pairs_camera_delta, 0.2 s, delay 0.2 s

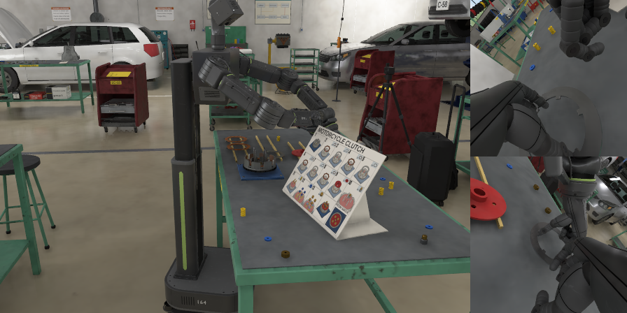R 392 -18 1899, 0 95 31, 78 -20 59, 19, tips 14 17 90, 14 62 92, 5 37 62, -8 34 55, -18 33 50. L 486 -8 1982, 0 95 31, -59 -25 77, 45, tips 14 -1 106, 13 -81 106, 5 -37 62, -8 -33 55, -18 -33 50. Base. Camera 1504, 0 -95 -31

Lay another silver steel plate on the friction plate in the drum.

R: position x=-8 y=-7 z=-10 rotation rx=+0.0 ry=-1.0 rz=-0.3 grip=+1 thumb thumb_x=+0 thumb_y=+0 thumb_z=+0 index index_x=+0 index_y=+0 index_z=+0 middle middle_x=+0 middle_y=+0 middle_z=-1 ring ring_x=+0 ring_y=+0 ring_z=+0 little little_x=+0 little_y=+0 little_z=-1 | L: position x=-9 y=-12 z=-7 rotation rx=+0.0 ry=+0.9 rz=+0.4 grip=+35 thumb thumb_x=+3 thumb_y=+37 thumb_z=-17 index index_x=+1 index_y=-35 index_z=-20 middle middle_x=+0 middle_y=+0 middle_z=+0 ring ring_x=+0 ring_y=+0 ring_z=+0 little little_x=+0 little_y=+0 little_z=-1 | base forward=+0 left=+0 turn_left=+0.0
